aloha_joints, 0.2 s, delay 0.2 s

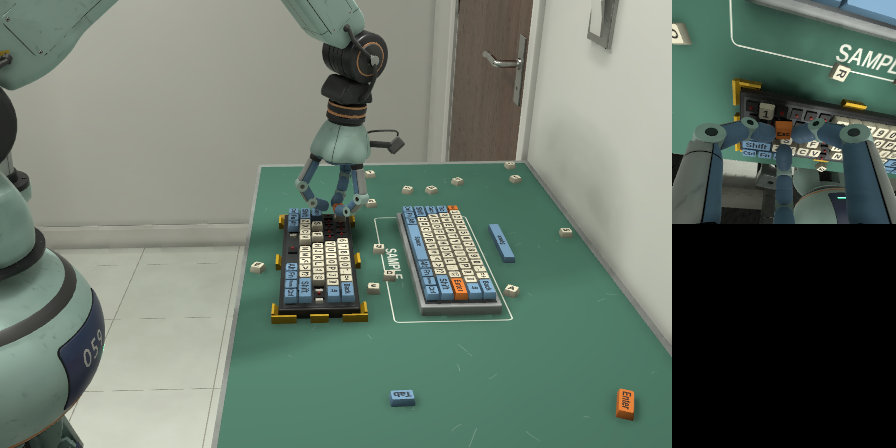R joints -34 43 94 1 47 142, 409 299 57, -14 -3 -99, -31 -95 8, 18, tips 0 -19 133, 14 9 133, -13 8 132. Torso joints 318. Base. Camera 379 -752 540, 3 90 -43, 100 -4 0
[-0.598, 0.744, 1.644, 0.010, 0.826, 2.482, 0.12, 0.000, -0.019, 0.133, 0.014, 0.009, 0.133, -0.013, 0.008, 0.132, 0.318, 0.000, 0.000, 0.000]

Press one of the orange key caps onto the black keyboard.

[-0.646, 0.807, 1.547, 0.047, 0.845, 2.640, 0.11, 0.000, -0.017, 0.132, 0.013, 0.007, 0.132, -0.012, 0.007, 0.132, 0.318, 0.000, 0.000, 0.000]
